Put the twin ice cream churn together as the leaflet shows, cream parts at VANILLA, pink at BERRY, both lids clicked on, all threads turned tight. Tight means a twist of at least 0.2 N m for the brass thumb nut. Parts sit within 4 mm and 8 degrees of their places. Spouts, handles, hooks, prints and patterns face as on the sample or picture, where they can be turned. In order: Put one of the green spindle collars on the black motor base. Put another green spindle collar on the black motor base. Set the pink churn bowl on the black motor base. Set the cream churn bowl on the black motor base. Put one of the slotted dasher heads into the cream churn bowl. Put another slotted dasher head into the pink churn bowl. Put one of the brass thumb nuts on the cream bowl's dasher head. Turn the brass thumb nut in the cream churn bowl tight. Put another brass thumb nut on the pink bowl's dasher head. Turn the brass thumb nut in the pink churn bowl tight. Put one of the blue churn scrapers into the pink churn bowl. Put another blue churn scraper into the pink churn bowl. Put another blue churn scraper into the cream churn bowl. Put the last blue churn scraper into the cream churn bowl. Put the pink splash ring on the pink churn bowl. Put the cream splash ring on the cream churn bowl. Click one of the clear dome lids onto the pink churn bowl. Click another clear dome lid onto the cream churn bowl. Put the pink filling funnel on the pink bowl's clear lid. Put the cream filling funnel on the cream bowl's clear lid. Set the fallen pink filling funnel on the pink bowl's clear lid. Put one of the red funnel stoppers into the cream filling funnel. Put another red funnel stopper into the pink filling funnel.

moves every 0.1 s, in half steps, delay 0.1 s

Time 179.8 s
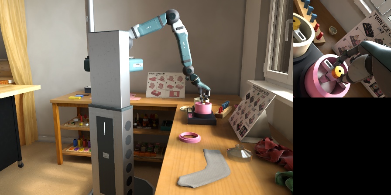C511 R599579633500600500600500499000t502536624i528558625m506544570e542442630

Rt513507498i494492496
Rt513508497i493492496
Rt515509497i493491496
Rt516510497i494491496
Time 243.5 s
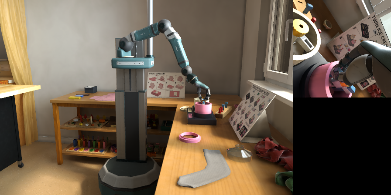C511 R601579642500597476599496483007t516535624i520557626m504557625e534451674

Rt502512496i500490497m500497499
Rt501504499i500497499m500499500
Rt500499500i500501500m500501500
Rt500497500i499503500m500503500
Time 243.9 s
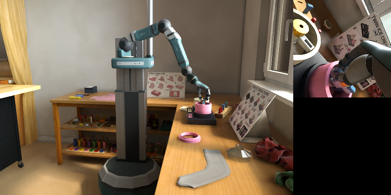C511 R601579642500597476599496484008t516535625i521558626m504558625e534451674

R499500501t500495500i499505500m500505500
Rt499490500i500511499m500510500
Rt499493500i501509499m500507500
Ri501505499
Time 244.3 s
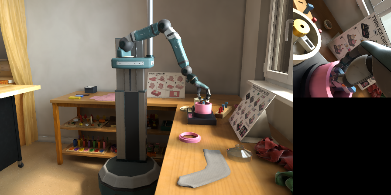C511 R600580642500597476599496484022t515528625i520566626m504565625e534451674

Ri501500500
hold
R500496500
R500480500t500501500
R500462500
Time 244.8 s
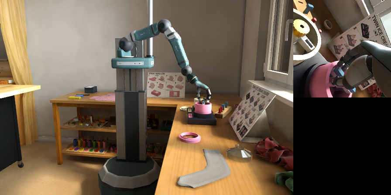C511 R600579642500597476599496484027t515526625i521568625m504567625e533450674

R503454497501502501500
R505458494
R509472490503502500500
R512486489503504500500
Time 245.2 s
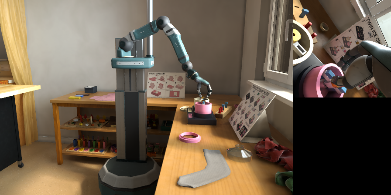C511 R601570641499597477598497483026t515527625i521567625m504567625e531444675

R508496494
hold
hold
hold
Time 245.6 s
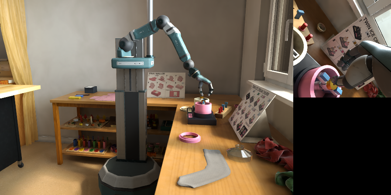C511 R603569640499598478598497481026t515527624i521567625m504567625e531444675

B502500501
B508500505
B517500510
B527500514
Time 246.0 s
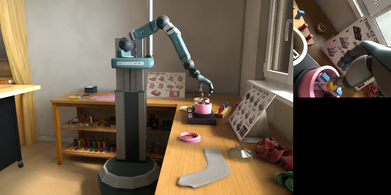C511 R604569640499597478598497483026t515527624i521567625m504567625e531444673

B536500517
B544501522
B551501527
B557501530
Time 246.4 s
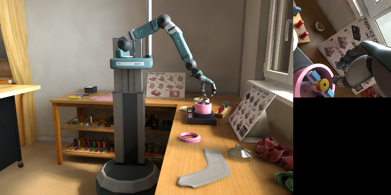C511 R607569631501598478599497490026t515527624i521567625m504567625e533444660

B562502533
R500500500 B566502537
B569502538
B570502538
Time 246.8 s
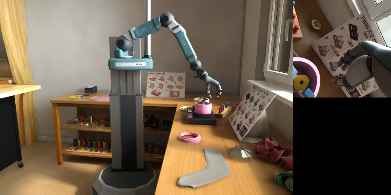C511 R614569619503598478600497500026t515527624i521567625m504567625e537444639

B570503540
B569503539
R501500501 B567502536
B564502533
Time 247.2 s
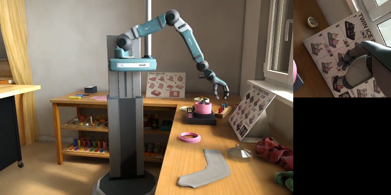C511 R623569607506598479599497512026t515527624i521567625m504567625e543444619

B559502533
B553502530
B546501525
R499500501 B539501520
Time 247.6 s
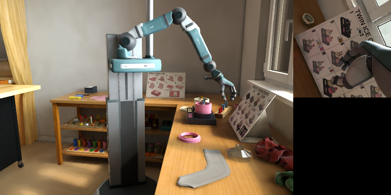C511 R630569599507598479598497521026t515527624i521567625m504567625e550444603

B531501517
R499500499 B522501512
B512500506
R499498501 B505500504
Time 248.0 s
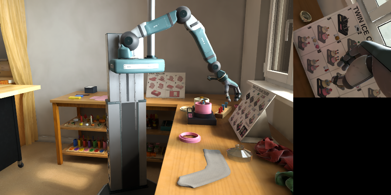C511 R634569594508598480597497524026t515527624i521567625m504567625e554444596

B504500509
B509501520
B516501530
R501502499 B523501538
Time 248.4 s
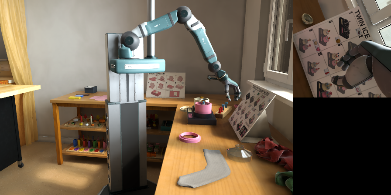C511 R635569600509598480596497529026t515527624i521567625m504567625e555444597

R500500500 B528501545
B533502554
B537502562
B541503567
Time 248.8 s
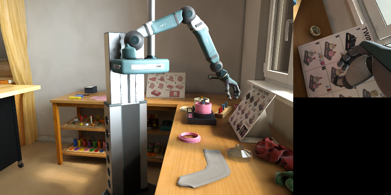C511 R640569614512598482590497544026t515527624i521567625m504567625e562444598

R500502500 B543503572
B545503576
R500500503 B547504579
B548504581
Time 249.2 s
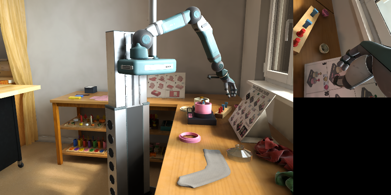C511 R643569634516598485577497564026t515527624i521567625m504567625e571444601

B547504579
B545504576
B543504574
B541503569
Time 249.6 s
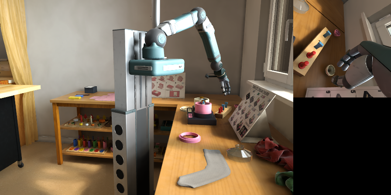C511 R641569656519598489560497580026t515527624i521567625m504567625e578444606

B538503562
B534502555
R500500500 B528502547
B523502538
